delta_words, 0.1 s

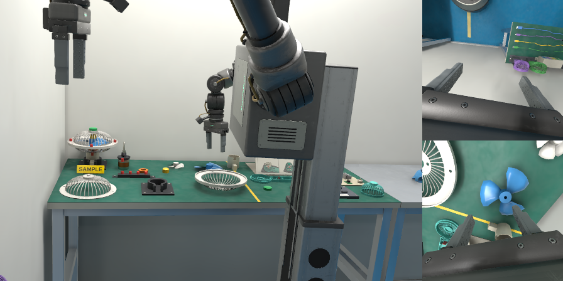R 55 456 1883, 7 100 0, -70 5 71, 74. L -249 76 798, 0 100 0, 6 0 -100, 110. Base. Camera 1368, 2 22 98, 100 -7 0

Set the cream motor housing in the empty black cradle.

R right 48 down 14 away 53 tipaway 2 cw 23 L right 0 B500500500
